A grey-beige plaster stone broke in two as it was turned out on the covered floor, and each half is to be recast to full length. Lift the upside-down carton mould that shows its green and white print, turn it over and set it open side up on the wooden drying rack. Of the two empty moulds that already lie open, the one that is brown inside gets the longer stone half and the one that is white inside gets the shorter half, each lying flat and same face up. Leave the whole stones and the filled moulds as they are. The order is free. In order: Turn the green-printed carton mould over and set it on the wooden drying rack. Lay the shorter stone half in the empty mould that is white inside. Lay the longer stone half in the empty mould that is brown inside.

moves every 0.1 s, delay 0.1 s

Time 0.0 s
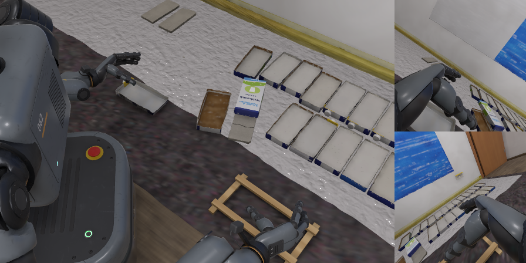C550 R547708364504543590600495498096t517487622i529606624m506607625r482607621e443680277 L447724511596527500496513401096t517513622i529394624m506393625r482393621e347669434

hold
R500503500 L500503500
R500510500e500509500 L500509500e500509500
R500516500e500518500 L500516500e500518499
R500519500e499522500 L500519500e499521499
R500514500e500516500 L500514500e499516500
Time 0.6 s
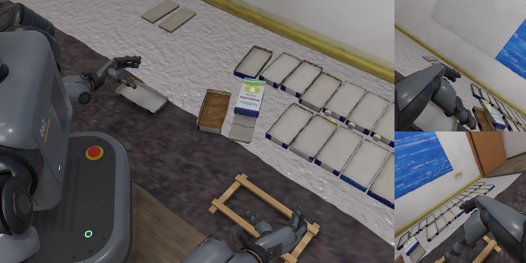C550 R547714364504543590600495498096t517487622i529606623m506607625r482607621e443684277 L447729511596527500496513401096t517513622i529394623m506393625r482393621e347673434

R500507500 L500507500e500508500
R500501500
hold
hold
hold
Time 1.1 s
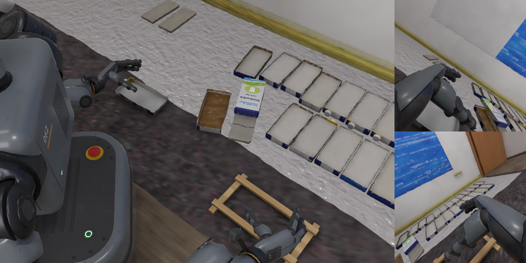C550 R547716364504543590600495498096t517487622i529606624m506607625r482607621e443688276 L447732511596527500496513401096t517513622i529394624m506393625r482393621e347677434

L508501500503503502500
L517501499507506506500
L529502499512509510500
L540503498516513514500
L548504498519516516500
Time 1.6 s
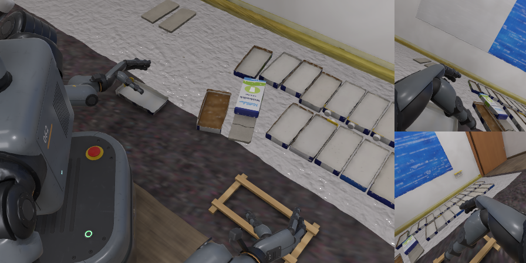C550 R547716364504543590600495498096t517487622i529606624m506607625r482607621e443688276 L456733510593537494484525405096t517513622i529394623m506393625r482393621e349680437

L550504497520517517500
L551504497521517517500
L550503497521516517500
L550503496520516517500
L551503496520517517500
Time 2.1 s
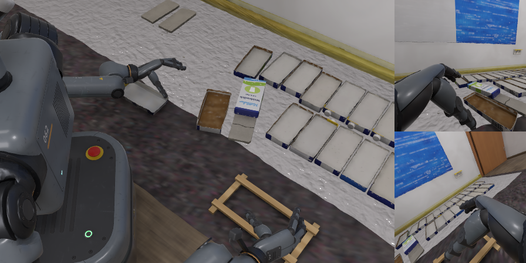C550 R547716364504543590600495498096t517487622i529606624m506607625r482607621e443688276 L483736508573568488446546430096t517513622i529394623m506393625r482393621e361688452

L551504496521517517500
L551504495521517517500
L552504494520516517500
L552504494520516517500
L552504494521517517500
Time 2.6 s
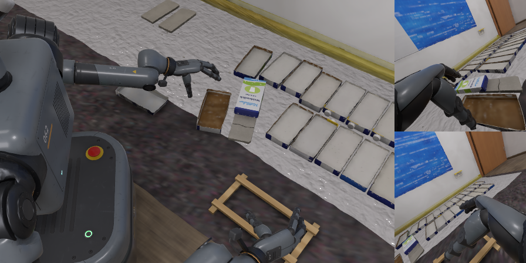C550 R547716364504543590600495498096t517487622i529606624m506607625r482607621e443688276 L510740506545589500415543470096t517513622i529394623m506393625r482393621e381690473

L552505494521517517500
L551505494520517517500
L550506495520517516500
L549510498519516516500
L545515500517514514500
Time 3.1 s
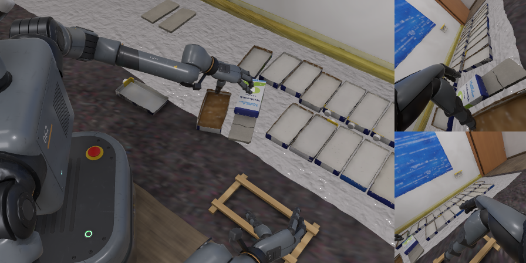C550 R547716364504543590600495498096t517487622i529606624m506607625r482607621e443688276 L536744504519594527402516513096t517513622i529394623m506393625r482393621e414681490

L533518505512510510500
L520521508507506505500
L510519508
L504513506
L501507503500500500500
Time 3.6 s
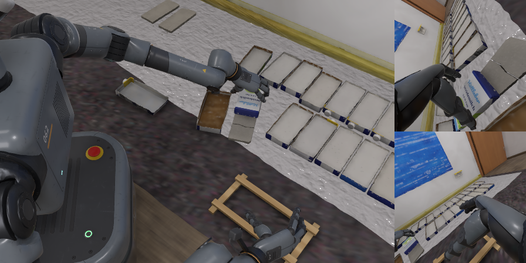C550 R547716364504543590600495498096t517487622i529606624m506607625r482607621e443688276 L549753508511591540404500526096t517513622i529394623m506393625r482393621e438678486

hold
hold
R500500500
hold
hold
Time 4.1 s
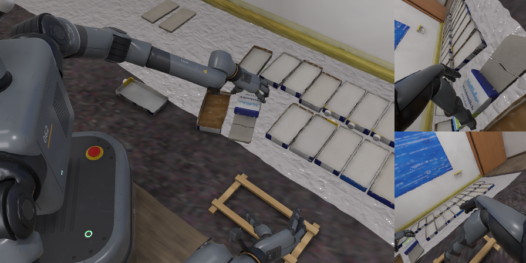C550 R547716364504543590600495498096t517487622i529606624m506607625r482607621e443688276 L549754509511591540404500526096t517513622i529394623m506393625r482393621e439679485

Lt500498501i501491496m500495499r500496499
hold
Li501491496
Li501492496
Li501492496
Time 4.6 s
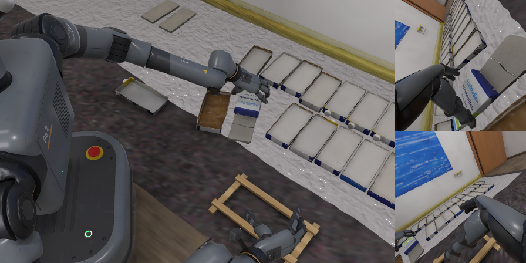C550 R547716364504543590600495498096t517487622i529606624m506607625r482607621e443688276 L549754509511591540404500526096t517511623i530386620m506388624r482389620e439679485

hold
hold
hold
hold
L500504498i500497498
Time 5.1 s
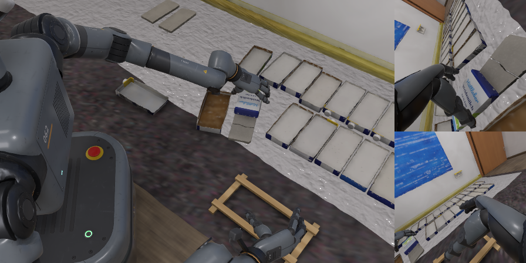C550 R547716364504543590600495498096t517487622i529606624m506607625r482607621e443688276 L549754509511591540404500527096t517511623i531380617m506388624r482389620e439679485

L501509496
L501512496500501499500
L500512497
L500513498
L500512500
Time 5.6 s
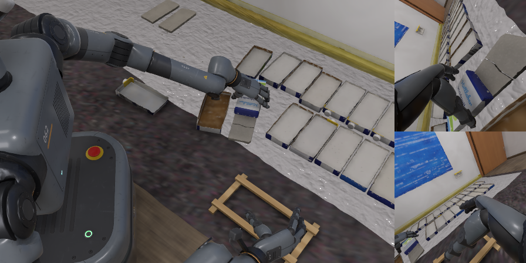C550 R547716364504543590600495498096t517487622i529606624m506607625r482607621e443688277 L549760507512591540404501527096t517511623i531380617m506388624r482389620e440681482

L500510500
L500507500
L500503500
L500501500
hold
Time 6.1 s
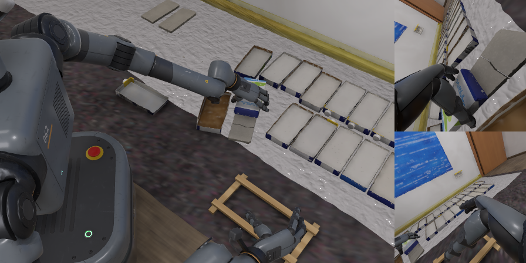C550 R547716364504543590600495498096t517487622i529606624m506607625r482607621e443688277 L550763507512591540404501527096t517511623i531380617m506388624r482389620e442682480

hold
Lt500499499m500507501
Lt501493502m500508502
Lt502483504m500508502
Lt502485504m500507501
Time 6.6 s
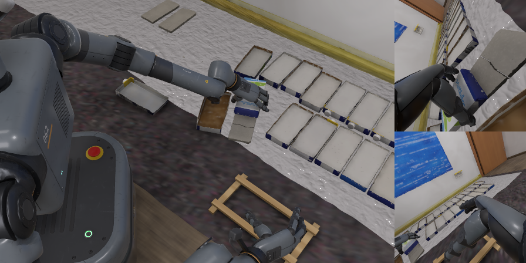C550 R547716364504543590600495498096t517487622i529606624m506607625r482607621e443688277 L550764507512591540404501527096t517507623i531380616m506395625r482389620e442682480

Lt502486502m500506500
Lt502487502m500509501
Lt501489501
Lm500511502
hold
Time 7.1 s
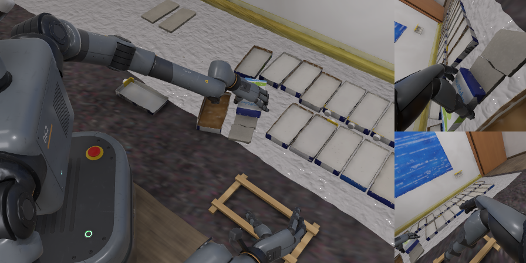C550 R547716364504543590600495498096t517487622i529606624m506607625r482607621e443688277 L550763507512591540404501527096t519499626i531379616m506393625r482389620e442682480

Lt500492501
hold
hold
Re503495496
Re509486489
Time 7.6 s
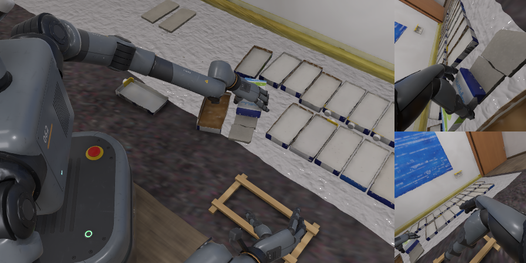C550 R547716364504543590600495498096t517487622i529606624m506607625r482607621e443688277 L550763507512591540404501527096t519499625i531379616m506393625r482389620e442682480

Re512482487
Re511483489
Re509486492
Re507490495
Re506493497
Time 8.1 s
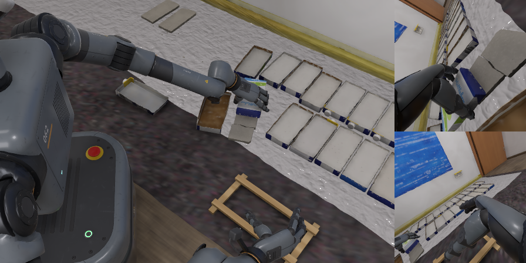C550 R547716364504543590600495498096t517487622i529606623m506607625r482607621e448680271 L550763507512591540404501527096t519499625i531379616m506393625r482389620e442682480

R500500500
R500499502 L500497500
R499498503501500501500 L500490499
R498498505502500502500e502500501 L499479497499500500500
R497497508502500503500e502501502 L498468495
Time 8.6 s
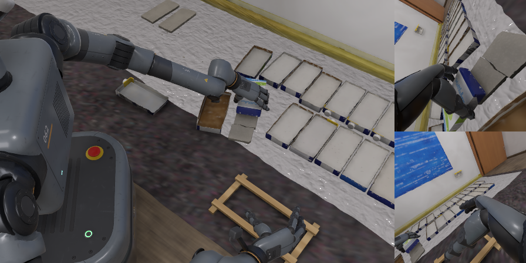C550 R546716365503542591600496498096t517487622i529606623m506607625r482607621e450679271 L550761507512591540404501527096t519499625i531379616m506393625r482389620e441682481

R496496512503501504500e501504504 L498462491496499501500
R495494515504501505500e500506505 L498459486492497503500
R494494517505501506500e500508507 L496461481486495504500
R493492521506501507500 L494463476479493506500
R492492524507501508500 L494468474476492507500
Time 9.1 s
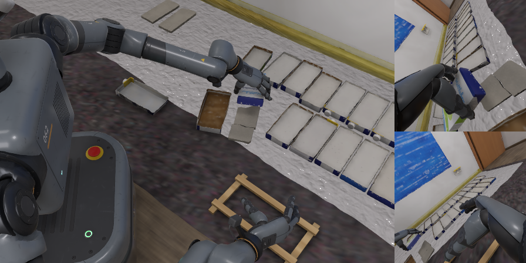C550 R544713373501536593600506497096t517487622i529606623m506607625r482607621e450681273 L547741499507596526402501522096t520499625i531379616m506393625r482389620e434674490

R491490525507501509500 L494470473475491507500
R491490526507501509500 L494473472474491508500
R491490527507502509500 L494474472474492507500
R491491527507502510500 L494475473474492507500
R491490527508501509500 L493476473474491507500
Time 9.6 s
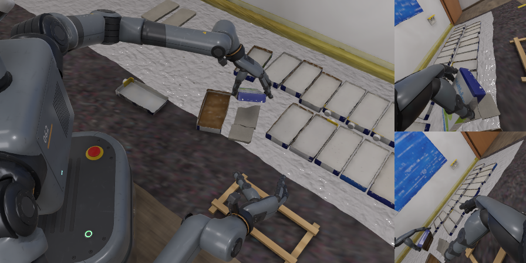C550 R539708387499523597597523496096t517487622i529606623m506607625r482607621e449688280 L543726483493598480400495508096t520499625i531379616m506393625r482389620e433669494

R491490527508501509500 L493478473474491507500
R491491526507501509500 L493480473474492508500
R491491525507501509500e498512519 L493481473474492508500
R492491523506501508500e498511519 L493482473474491507500
R493492521505501507500e497510518 L492484473475491507500
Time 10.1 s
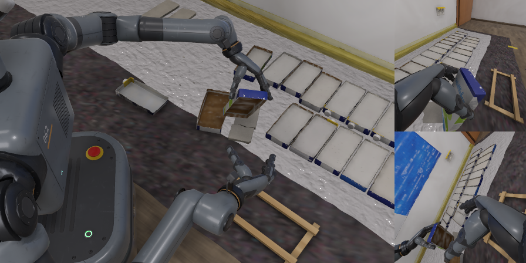C550 R534702401498509600592540498096t517487622i529606623m506607625r482607621e448696291 L539714466488576436402482497096t520499625i531379616m506393625r482389620e431670494

R494494517505501506500e497508516 L492485472475492507500
R495496513504501505500e497506513 L492486472475492507500
R496496510503501503500e497505510 L492486471475491507500
R497497508502500502500 L492486471475491507500
R498499505501500502500 L491488471475492507500
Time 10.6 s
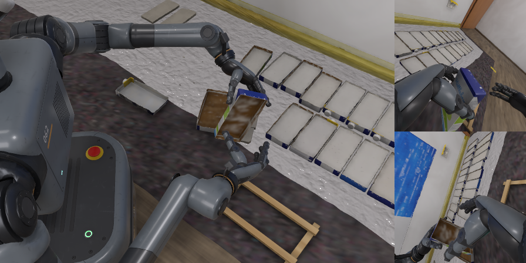C550 R531699409499501600588548500096t517487622i529606623m506607625r482607621e446700299 L535704450493538408406467493096t520499625i531379616m506393625r482389620e425676492

L491489471475492506500
L492489471476492506500
R500499500 L493490476479493506500
L495493483486495504500
L497496491492497502500
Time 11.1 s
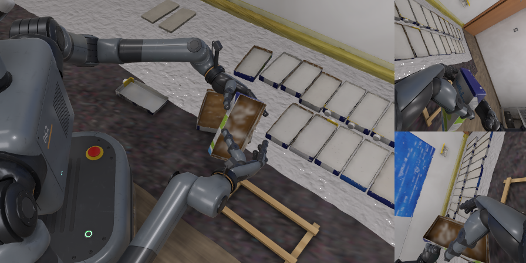C550 R531699410499501600587549500096t517487622i529606623m506607625r482607621e446700300 L531697435505497400411454497096t519499625i531379616m506393625r482389620e416685486

hold
hold
L500500500
hold
Rt500498500i501510496m500512498r499511496
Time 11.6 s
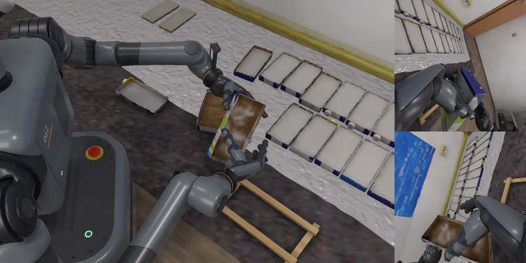C550 R531698410499501600587549500096t517487622i529606623m506607625r482607621e446700300 L531696434507492401412453498096t519499625i531379616m506393625r482389620e414686485

hold
Ri501509496m500511498
Ri501506497
Rm500502499
Ri500502499
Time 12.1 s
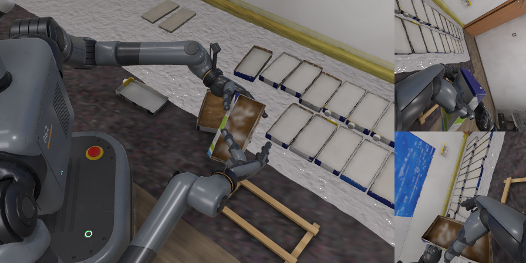C550 R531699410499501600587549500096t517486621i530616619m506620623r481618617e446700300 L531696434507492401412453498096t519499625i531379616m506393625r482389620e414686485

hold
hold
hold
hold
Rt500502501e504496495
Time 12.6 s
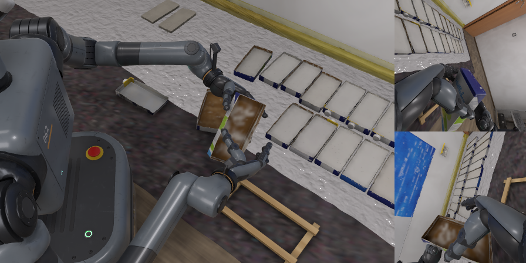C550 R531699410499501600587549500096t517486621i530617618m506620622r481618617e446700300 L531696434507492401412453498096t519499625i531379616m506393625r482389620e414686485

Re513489487
Re519484482
R500500500t500499500e521483482
Re520483484
R500500500e519483487
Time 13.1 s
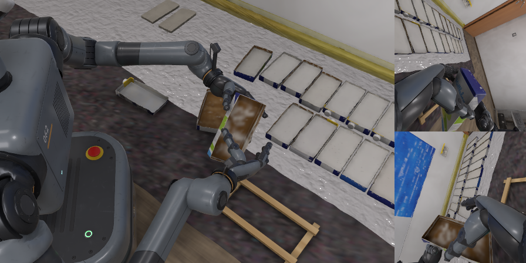C550 R531699410499501600587549500096t517487622i530617618m506620622r481618617e453695293 L531696434507492401412453498096t519499625i531379616m506393625r482389620e414686485

Re517483489
R498502504e511490496
R496505508500500501500
R494509513500500502500
R492512516500500503500
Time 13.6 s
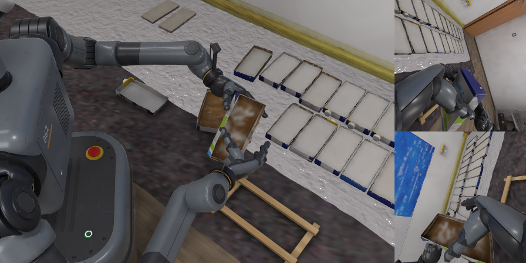C550 R530700412499501600587550500096t517486621i530617618m506620622r481618617e460689290 L531696434507492400412453498096t519499625i531379616m506393625r482389620e414686485

R492512516500500503500
R493509514
R495507512
R496506512
R497506511
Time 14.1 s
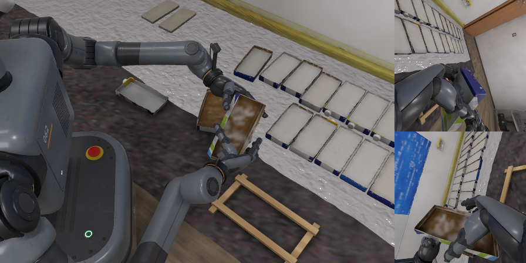C550 R526705420499501600585552500096t517486621i530617618m506620622r481618617e458694297 L531696434507492401412453498096t519499625i531379616m506393625r482389620e414686485

R498505508
R498503505
hold
hold
Rt500496499i500499501m500497501r500498501
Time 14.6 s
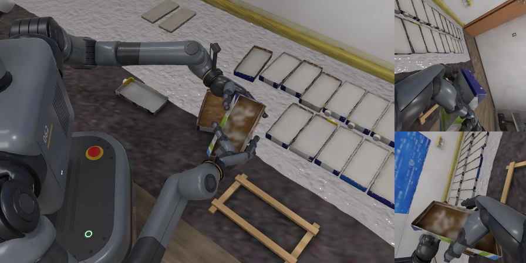C550 R525707423499501600585552500096t517486621i530617618m506620622r481618617e456696301 L531696434507492400412453498096t519499625i531379616m506394625r482389620e414686485

Rt501506502i499493503m500493502r501493503
Rt501505501m500493502
Rt502517505i499493503m500493502r500498500
Rt502517504i499493503m500493502r501494502
Rt501513503i499493503m500493502r501493502
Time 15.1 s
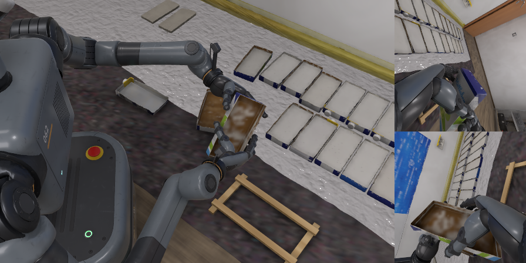C550 R525707423499501600585552500096t518494624i529610622m506612624r481613619e456696301 L531696434506492400412453498096t520499625i531379616m506394625r482389620e414686485

Rt502514502m500493502
Ri499495502m500494501r500495502
Rt501514502r500497501
Rt500513502m500495501
Rm500494501
